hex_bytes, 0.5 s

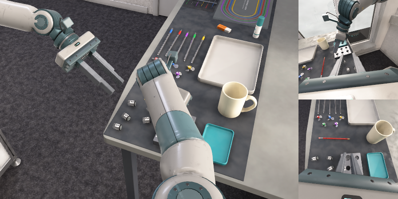R 83 675 588, 27 87 42, 84 0 -55, 18. L -100 582 588, 73 50 -47, -54 0 -84, 34. Camera 742, 0 74 68, 100 0 0

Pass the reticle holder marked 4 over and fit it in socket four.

78E8008AD7FF800801FFF8028008037FF800801BBF
